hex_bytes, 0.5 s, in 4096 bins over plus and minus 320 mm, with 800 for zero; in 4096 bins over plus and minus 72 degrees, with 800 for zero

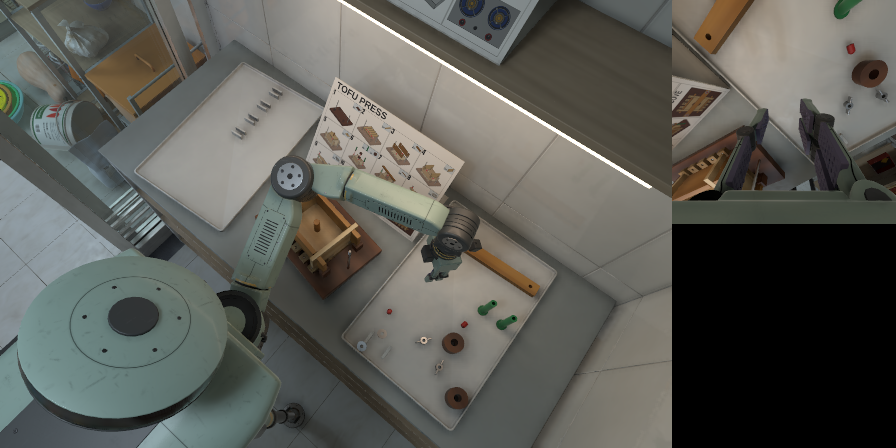R 249 1059 333, -1 100 -1, 16 -1 -99, 40. Base. Camera 1212, 1 92 39, 100 -1 0

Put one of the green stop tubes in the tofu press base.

ABA9F1828800800800AB0800800800
